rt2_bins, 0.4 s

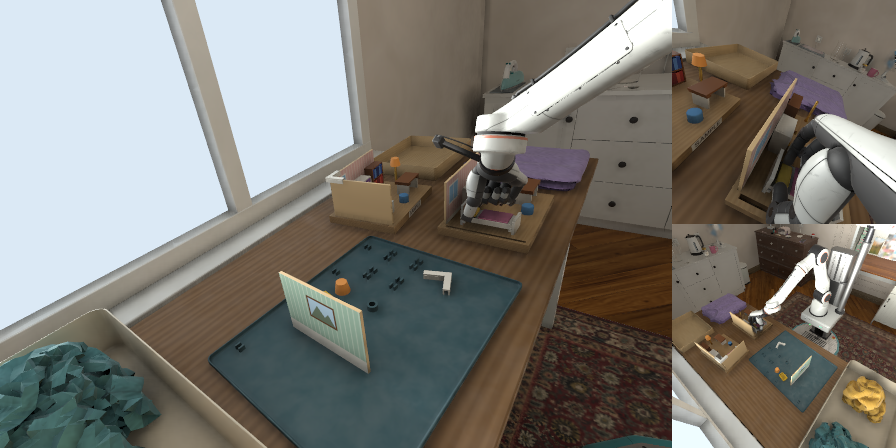R 600 -259 46, 25 0 -97, 0 -100 0, 17, tips 25 40 155, 25 93 156, 9 63 92, -15 60 82, -31 59 74. Base. Camera 337 532 486, 60 -65 -47, -78 -61 -14

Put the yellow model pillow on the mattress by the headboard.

0 128 128 128 128 128 128 220 128 124 129 127 132 129 128 128 128 128 128 128 128 128 128 128 128 128
